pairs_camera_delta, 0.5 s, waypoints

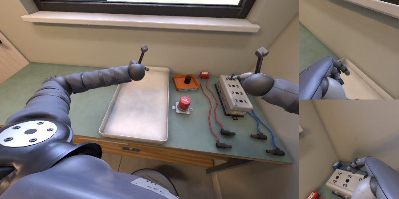R 441 -108 542, -3 -23 97, 100 -3 2, 79, tips 15 -1 124, 24 94 126, 6 94 126, -10 40 66, -21 39 60. L -43 -198 679, 47 -10 88, 80 46 -38, 40, tips 15 -9 125, 15 -84 125, 6 -44 74, -10 -40 66, -21 -40 59. Base. Head 26 51. Camera 575, 0 -63 -78

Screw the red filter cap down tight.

done
